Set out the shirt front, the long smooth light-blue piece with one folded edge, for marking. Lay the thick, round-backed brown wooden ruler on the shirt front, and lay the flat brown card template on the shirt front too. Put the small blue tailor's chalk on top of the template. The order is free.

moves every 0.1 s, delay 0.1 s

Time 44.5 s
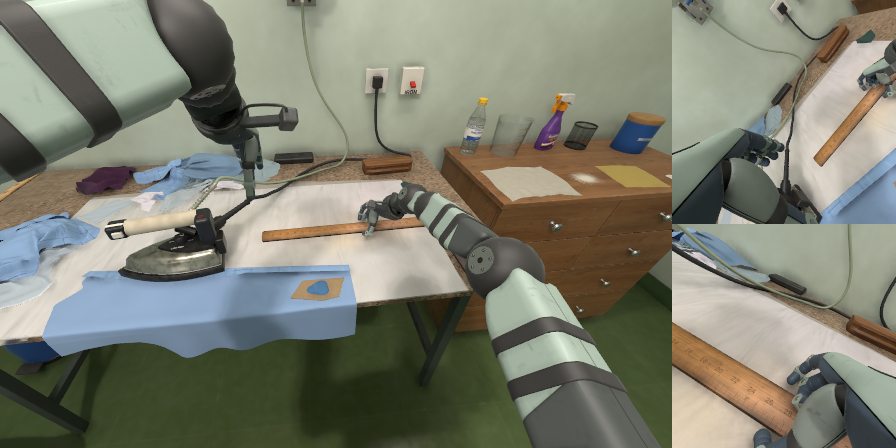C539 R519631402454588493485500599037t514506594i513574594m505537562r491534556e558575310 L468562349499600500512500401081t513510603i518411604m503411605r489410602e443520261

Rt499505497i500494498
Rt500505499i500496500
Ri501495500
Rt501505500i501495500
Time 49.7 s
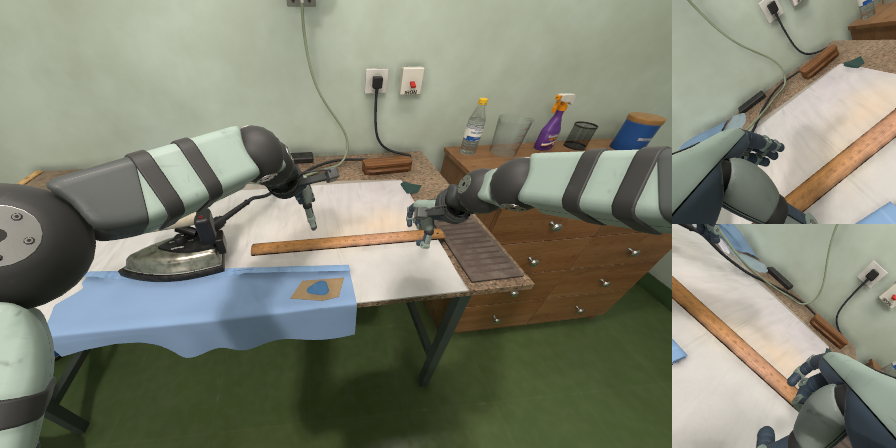C539 R545604361483598498487500599033t513508592i513570592m505536562r491534555e579527278 L490597371529596504514500401081t513510603i518411604m503411605r489410602e444539282

R532485468501500490500 L524539524502499490500
R527487473501500491500 L521534522502499491500
R521490478500500492500 L518528519501500493500
R513493486500500495500 L514520515501500495500
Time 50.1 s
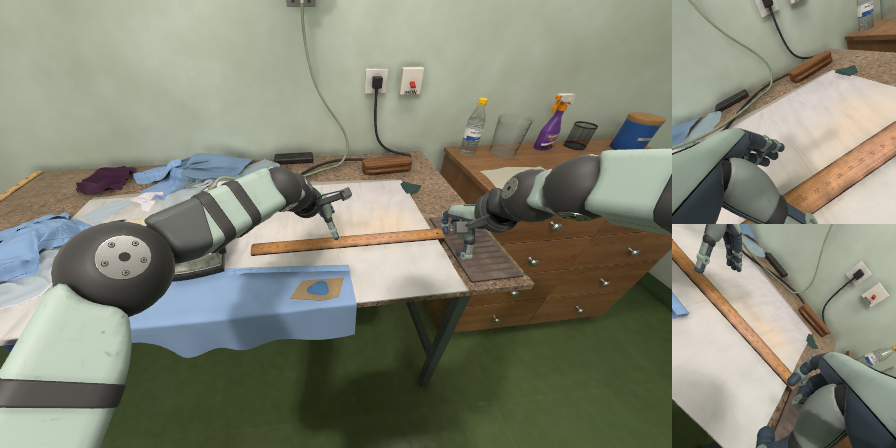C539 R559598349497600500487499599033t513508592i513570592m505536562r491534555e583520263 L500613382542591506514500401081t513510603i518411604m503411605r489410602e449555292

R505496494 L511515512501500496500
L507510508501500497500
R499499499
hold
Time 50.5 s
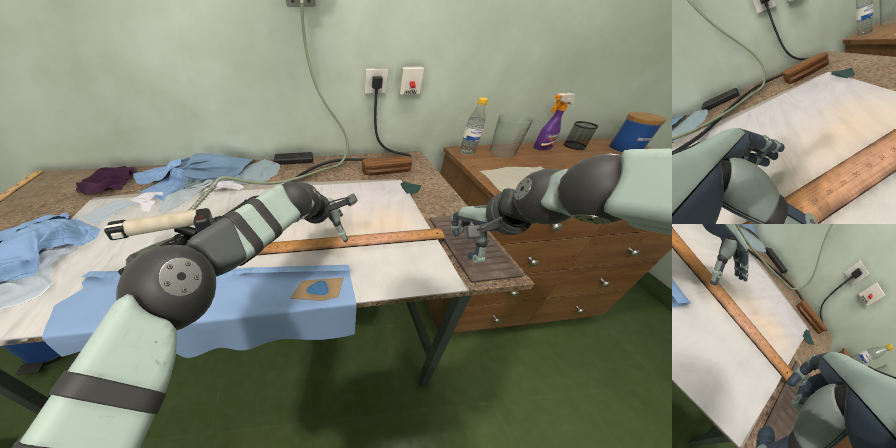C539 R562597346500600500487500599033t513508592i513570592m505536562r491534555e583519259 L505619387546588506514500401081t513510603i518411604m503411605r489410602e456565294

hold
hold
hold
hold
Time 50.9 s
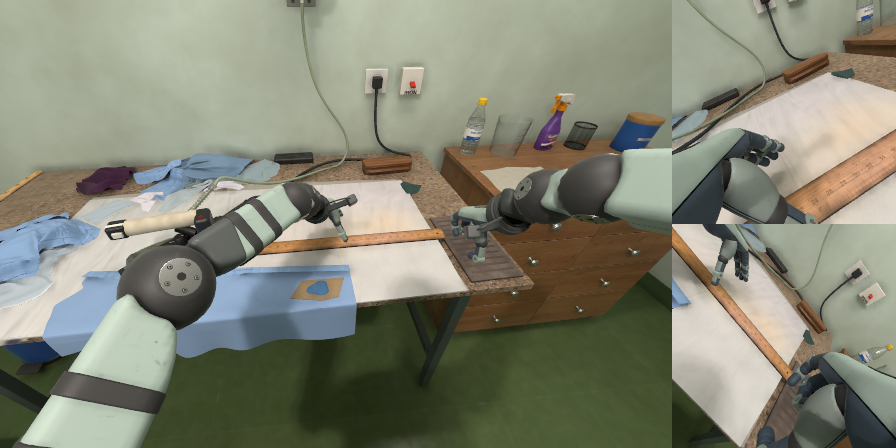C539 R562597346500600500487500599033t513508592i513570592m505536562r491534555e583519259 L505619387546588507514500401081t513510603i518411604m503411605r489410602e456565295

L499499497
L498499497
hold
hold
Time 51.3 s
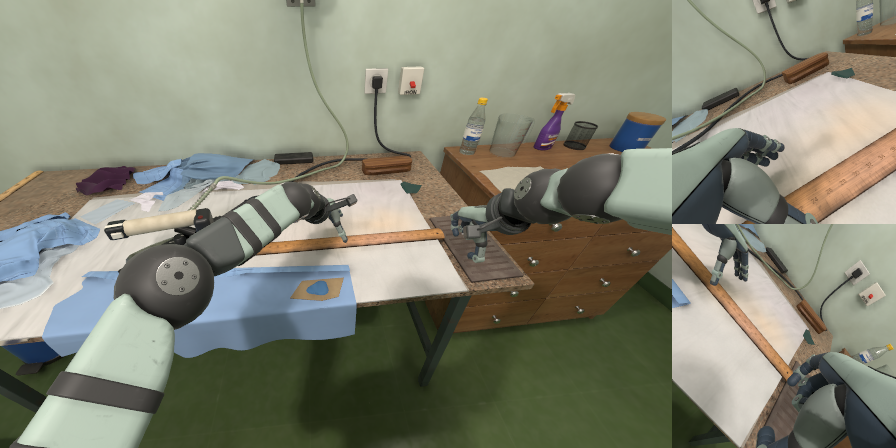C539 R562597346500600500487500599033t513508592i513570592m505536562r491534555e583519259 L505619387546588507514500401081t513510603i518411604m503411605r489410602e456565294

hold
Lm500501500
Li498500500m500513500r500507501
Li497500500m500540488r500532497
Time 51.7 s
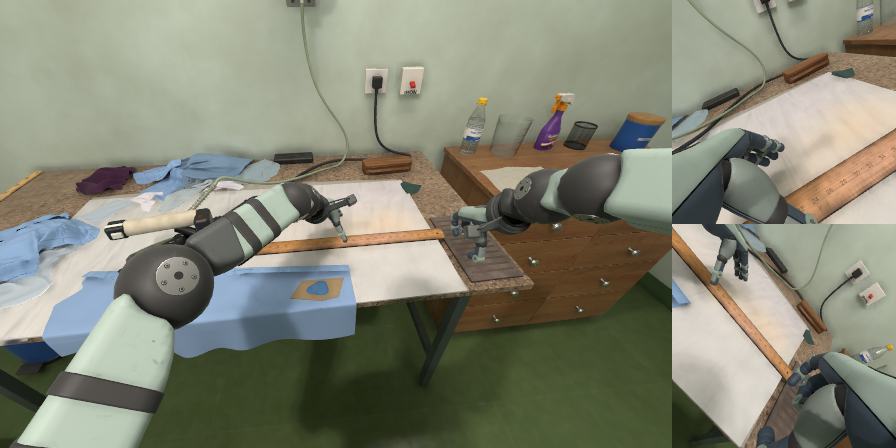C539 R562597346500600500487500599033t513508592i513570592m505536562r491534555e583519259 L505619387546588507514500401081t513510603i518411604m503411605r489410602e456565294

Li496500500m501547471r501553476
Li497500500m502538460r502548460
Li498500500m502517468r502526457
Lm501505483r501506474
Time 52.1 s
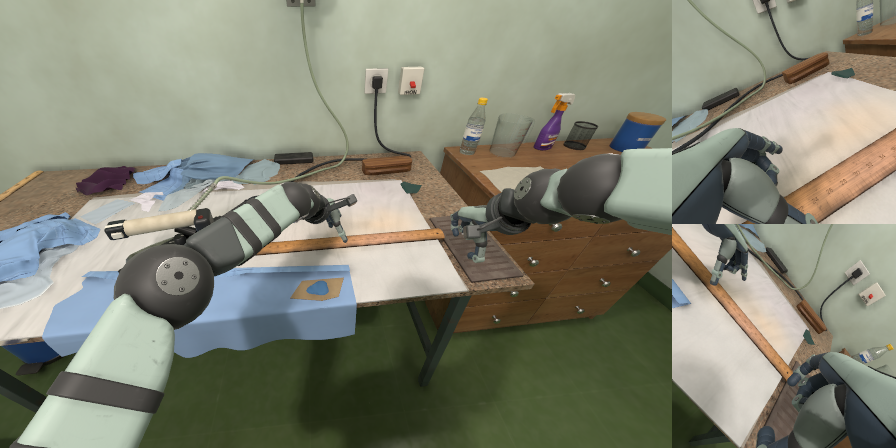C539 R562597346500600500487500599033t513508592i513570592m505536562r491534555e583519259 L505619387546588507514500401062t513510603i514411604m505461573r491465574e456565294

Lm500501494
Lr500500496
L499501498t500497501i500503501r500500498
L499504498t500493501i500507501
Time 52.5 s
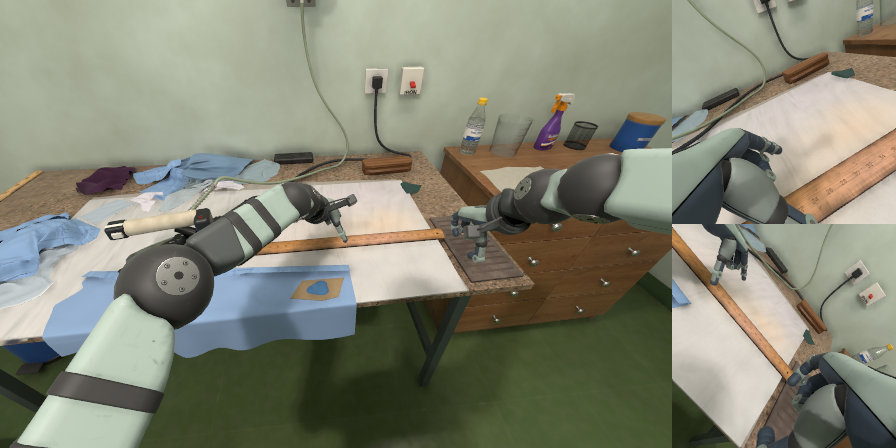C539 R562597346500600500487500599033t513508592i513570592m505536562r491534555e583519259 L505619387546588507514500401061t513511603i513411604m505463563r492466556e456565294

L499507498t500491499i499510498
L499508498t500490494i500511493
L499508498500501500500t500491492i500505494
L499508498t500496495i500503494
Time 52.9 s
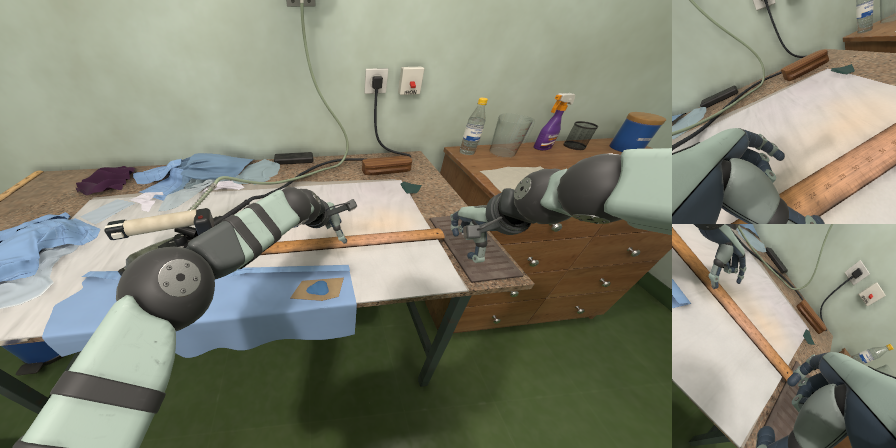C539 R562597346500600500487500599033t513508592i513570592m505536562r491534555e583519259 L505622387546588507514500401043t513499602i513424601m505463563r492466555e456566295

L499508498t500497496i500501497
L499508498t500495499i500506499m500500499r500500499
L499507498t500498497i500501498r500499500
L499507498t500497500i500503500r500500499
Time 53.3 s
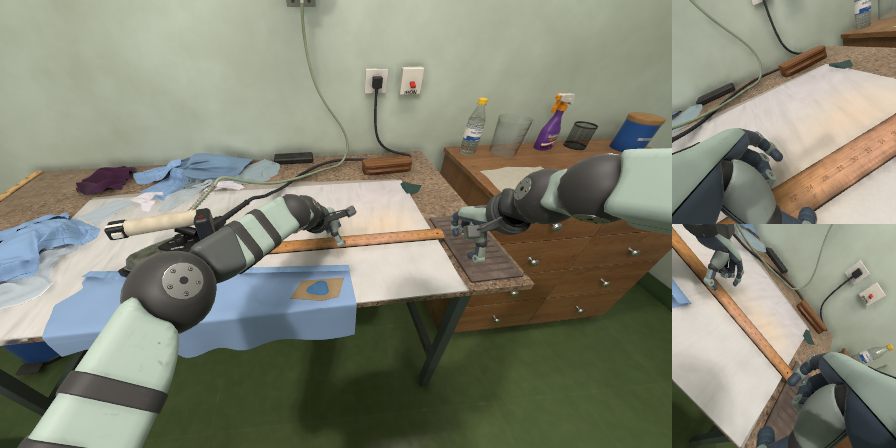C539 R562597346500600500487500599033t513508592i513570592m505536562r491534555e583519259 L505626386546588506513500401035t513493596i513428597m505463562r492466555e455568295

L499508498t500493499i500506499m500500498r500500498
L499508498500501500500t500501499i500499499m500500501r500500501
L499508499t500503499m500500501r500500501
L499507499
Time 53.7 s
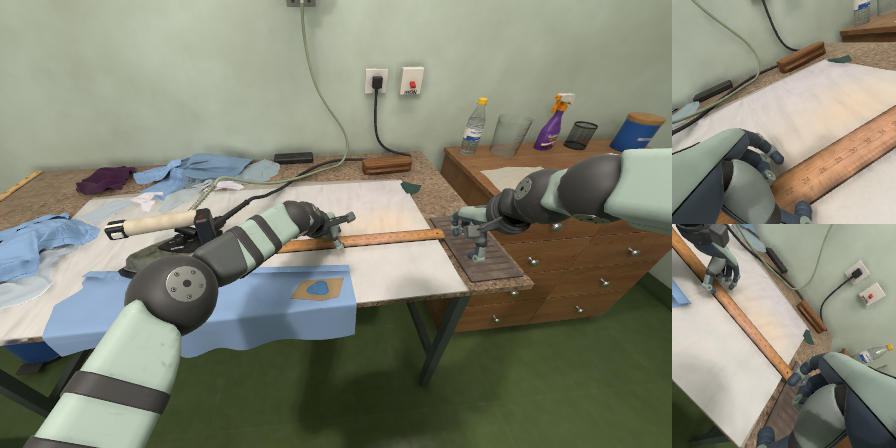C539 R562597346500600500487500599033t513508592i513570592m505536562r491534555e583519259 L505630386546588506513500401032t513491595i513430596m505463562r492466555e455570296

L499505498
hold
hold
hold
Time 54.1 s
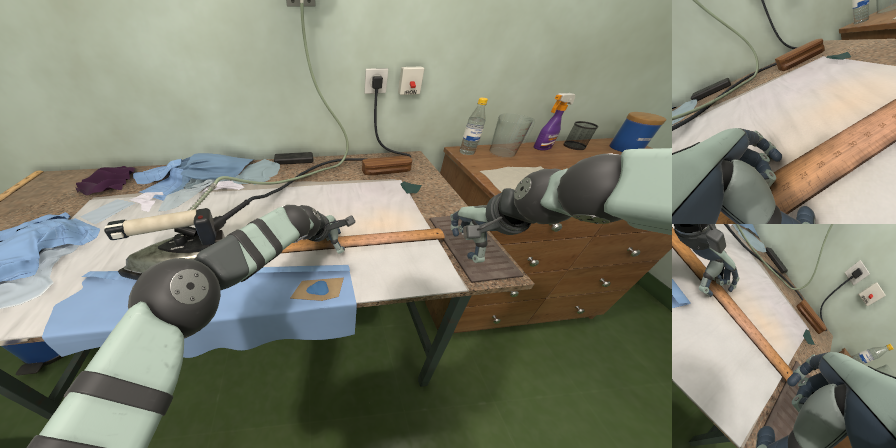C539 R562597346500600500487500599033t513508592i513570592m505536562r491534555e583519259 L505632386546588506512500401037t513495595i513427595m505463562r492466555e455572296

hold
L499501499
L499503499
hold
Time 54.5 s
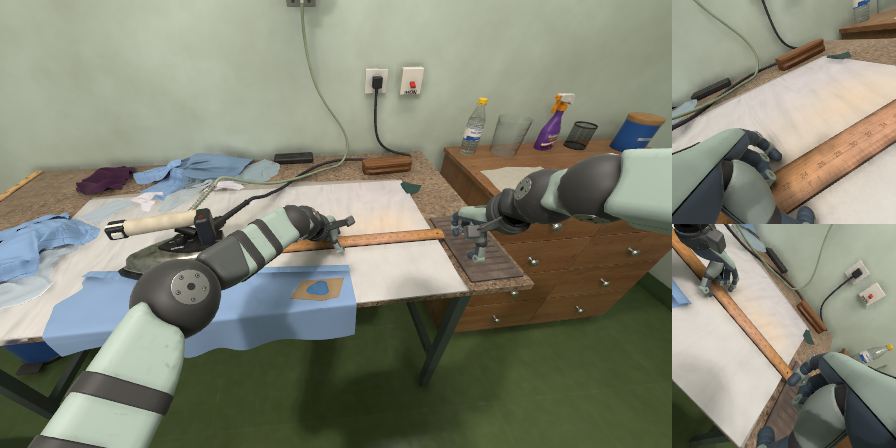C539 R562597346500600500487500599033t513508592i513570592m505536562r491534555e583519259 L505632387546588506513500401037t513495595i513427595m505463562r492466555e456572296

hold
Lt499500500
hold
Lt499498498i500502498
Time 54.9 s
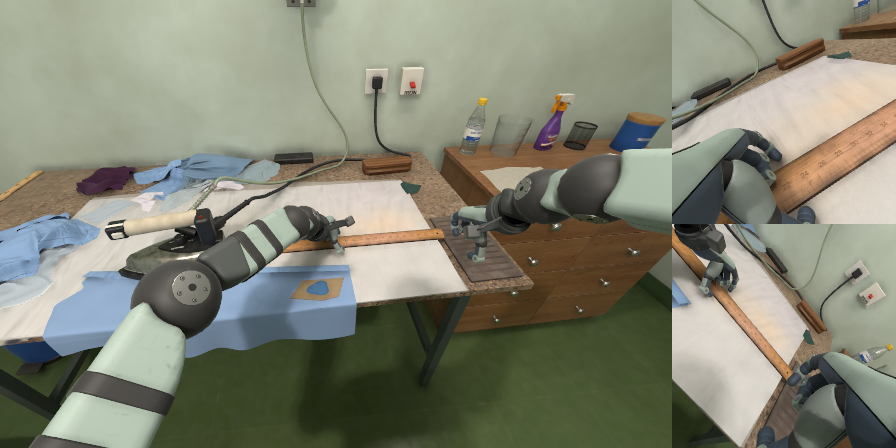C539 R562597346500600500487500599033t513508592i513570592m505536562r491534555e583519259 L505632387546588506513500401037t514495595i513427595m505463562r492466555e456572296

L500502498t499495496i500505496
L500502498
L499501498t499495498i500504498
Lt500495499i500503500
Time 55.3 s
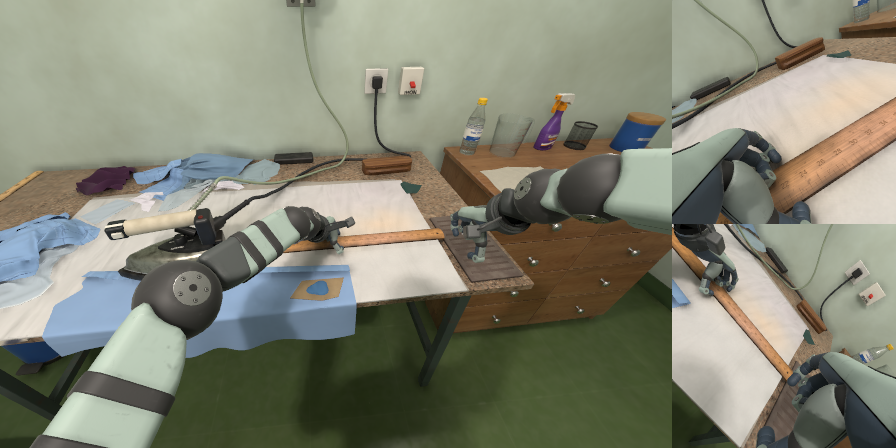C539 R562597346500600500487500599033t513508592i513570592m505536562r491534555e583519259 L505633387546589506513500401031t513491591i513432592m505463562r492466555e456573296

Li501505500
Lt501496500i501505500
Lt501496500i501505500
Lt500501500i500505500
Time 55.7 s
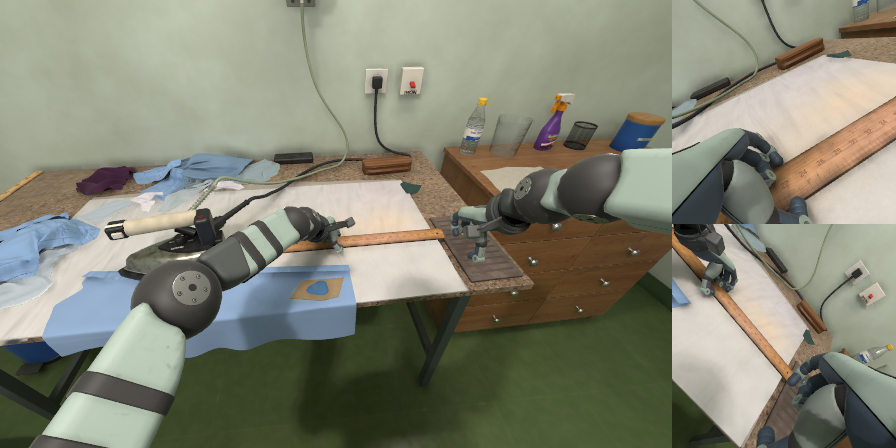C539 R562597346500600500487500599033t513508592i513570592m505536562r491534555e583519259 L505633387546589506512500401024t513487591i514437592m505463562r492466555e456572296

Lt500499499i500502499
Lt500497499i500504498m500500498r500500499
Lt500496499m500500497r500500498
Lt500495499i500505499
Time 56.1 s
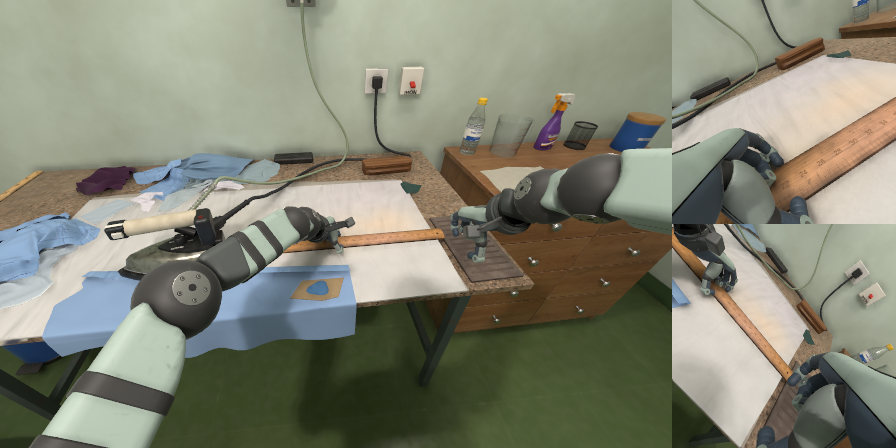C539 R562597346500600500487500599033t513508592i513570592m505536562r491534555e583519259 L505633387546589506512500401024t513487591i514438591m505463562r492466555e456572296

Lt500495499i501506499m500500497r500500498
L499495498t500494499i501507499r500500498
L499489496i501508498m500500498r500500498
L500479493t500492498i501509497m500500498r500500498
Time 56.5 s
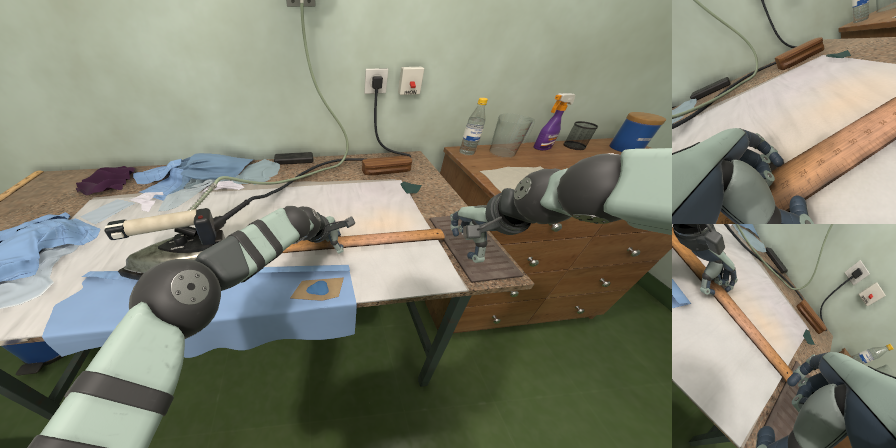C539 R562597346500600500487500599033t513508592i513570592m505536562r491534555e583519259 L505631386546589505512500401024t513486591i514437592m505463558r492466552e455571296

L500473488501500499500m500500497r500500498
L500471474t500493498i501508497r500500498e476473495
L500475459500500499500t500492498i501509497m500500498r500500498e468469491
L500484450t501490497i502510496m500500498r500499498
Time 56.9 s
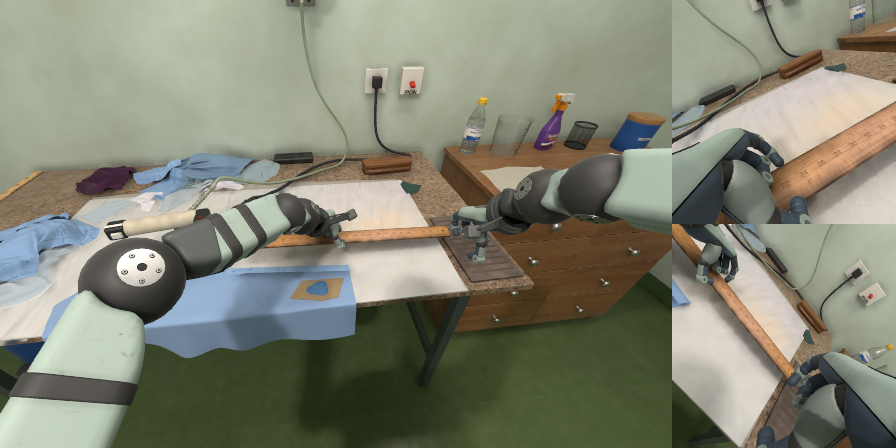C539 R562597346500600500487500599033t513508592i513570592m505536562r491534555e583519258 L505621378547588506513500401024t513486591i513438592m505463555r492466550e449562294

L499494446500501499500t501489497i502511496r500499498
L492499446t500488496i502512495m500499498
L481500450t500487496i502513495r500499498
L467500460t500486496
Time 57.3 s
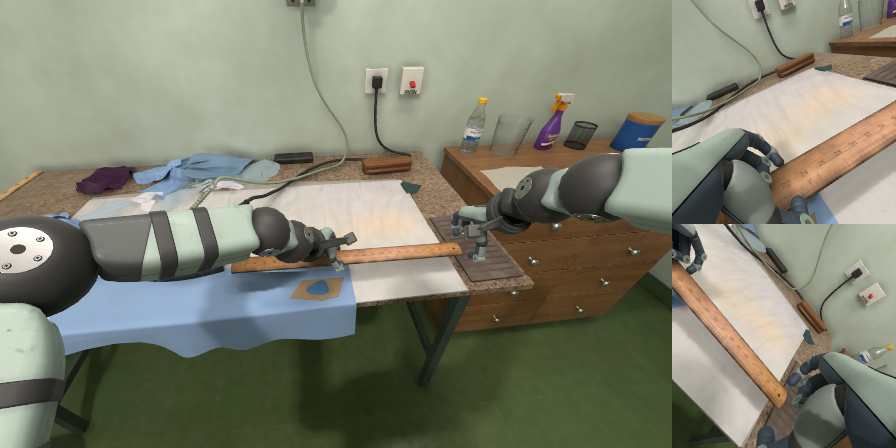C539 R562597346500600500487500599033t513508592i513570592m505536562r491534555e583519259 L503619356548588507512501401024t514486591i514438592m505462553r491465548e434551288

L455501471i502514495
L448501482
L446501489e453508478
L445500492
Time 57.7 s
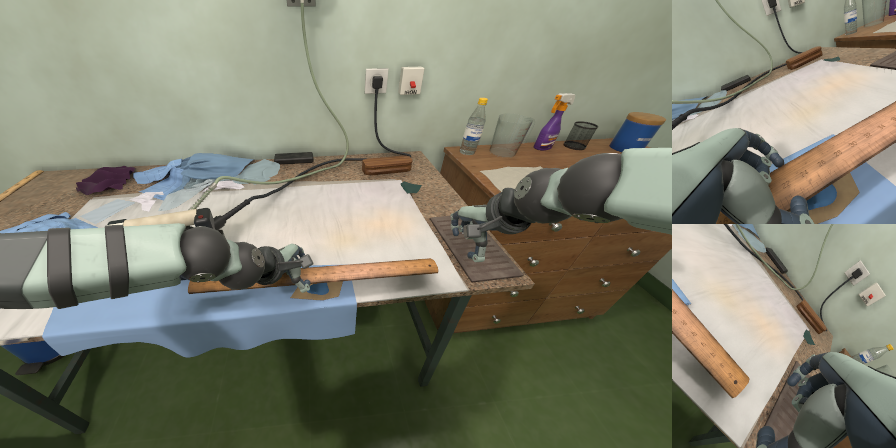C539 R562597346500600500487500599033t513508592i513570592m505536562r491534555e583519259 L484619345548588506512500401024t513486592i513438592m505462553r491464547e416547280

L446500493
L445500493
L445500493
L445500493
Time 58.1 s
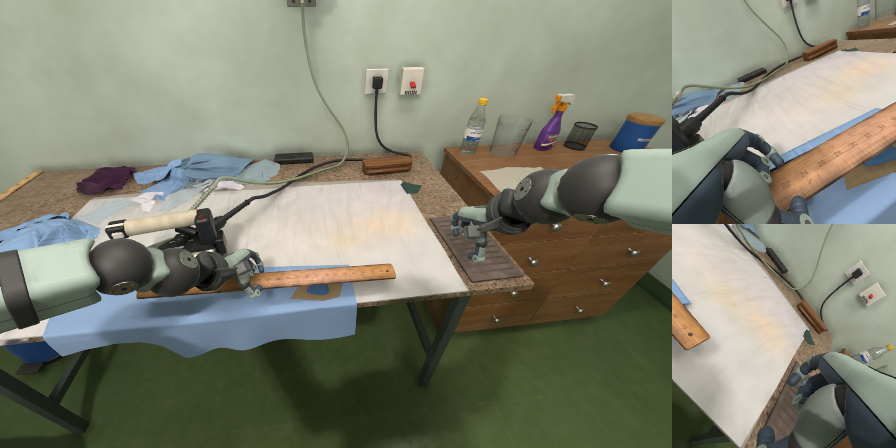C539 R562597346500600500487500599033t513508592i513570592m505536562r491534555e583519259 L460620342548588506512500401024t513486592i513438592m505462553r491464547e398552267

L446500493
L447500493
L446499493
L446499492e483517474
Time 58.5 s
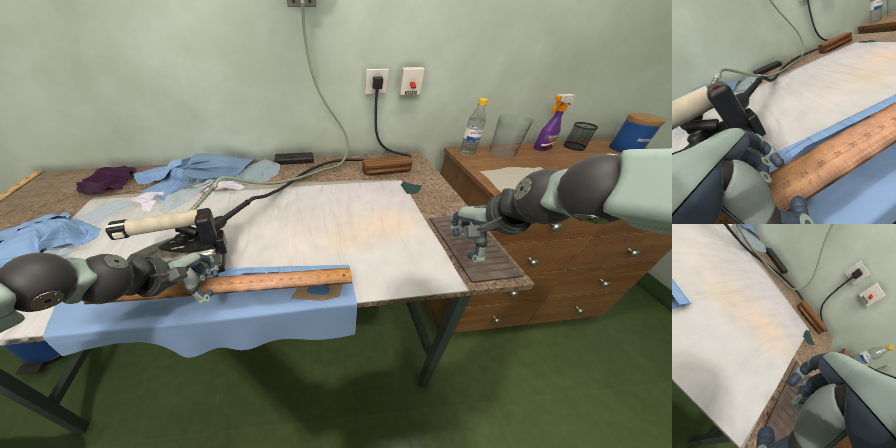C539 R562597347500600500487500599033t513508592i513570592m505536562r491534555e584519259 L436620340548588506512500401024t513486592i513438592m505462553r491464547e386557253

L446500492
L448501493
L452503494
R501500499 L464509495
